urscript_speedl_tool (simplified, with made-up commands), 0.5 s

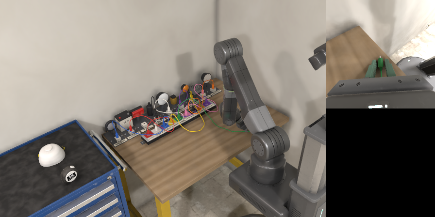R 397 1188 1354, 73 68 2, 2 0 -100, 25. Base. Camera 1205, -6 59 80, 100 9 0

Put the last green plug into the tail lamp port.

speedl(in_tool([0.000, 0.001, -0.001, 0.00, 0.00, 0.00]), a=5)
rq_move(255)
set_base([0.000, 0.000, 0.000])
